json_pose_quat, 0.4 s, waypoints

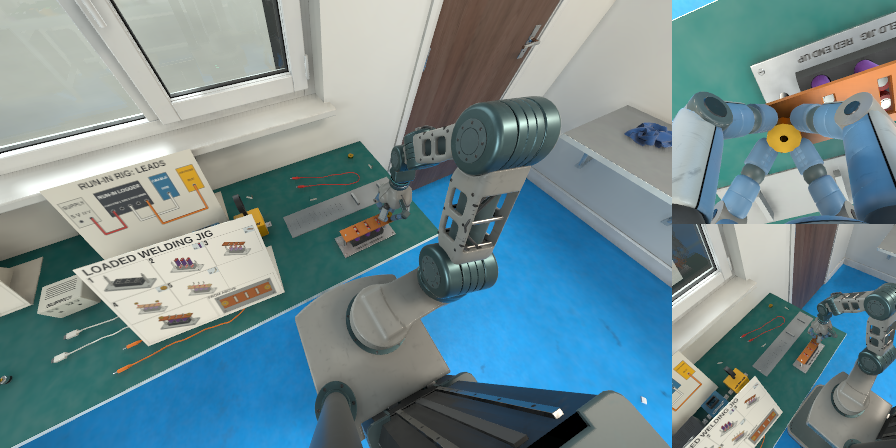R 365 -224 98, 0 0 -100, 87 49 0, 22, tips 0 -21 156, 21 0 157, 0 21 156, -21 0 157. Base. Head -23 57. Camera 5 136 767, 50 -21 -84, -39 -92 0
{"arm": {"position": [0.365, -0.224, 0.098], "rotation": [0.001, -0.507, -0.862, 0.002], "gripper": 0.022, "thumb": [0.000, -0.021, 0.156], "index": [0.021, 0.000, 0.157], "middle": [0.000, 0.021, 0.156], "ring": [-0.021, 0.000, 0.157]}, "base": [0.000, 0.000, 0.000], "head": [-0.399, 1.000]}

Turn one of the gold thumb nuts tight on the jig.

{"arm": {"position": [0.365, -0.224, 0.100], "rotation": [0.002, -0.851, -0.525, -0.002], "gripper": 0.007, "thumb": [0.000, -0.013, 0.153], "index": [0.008, 0.000, 0.151], "middle": [0.000, 0.009, 0.151], "ring": [-0.008, 0.000, 0.151]}, "head": [-0.398, 0.999]}
